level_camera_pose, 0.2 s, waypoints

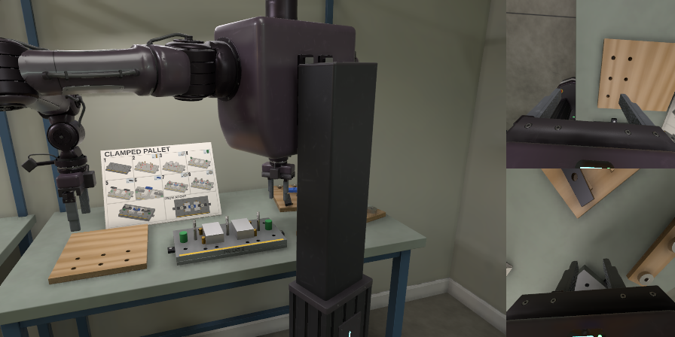R 83 426 1162, 0 100 0, 91 0 -41, 43. L -438 330 779, 0 100 0, -25 0 97, 102. Base. Camera 525, -1 27 96, 100 2 0
R521607541500600500591500459043 L391583445500600500475500597102 B500500500

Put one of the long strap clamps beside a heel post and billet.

R525606553500600500595500470043 L390583445500600500475500597102
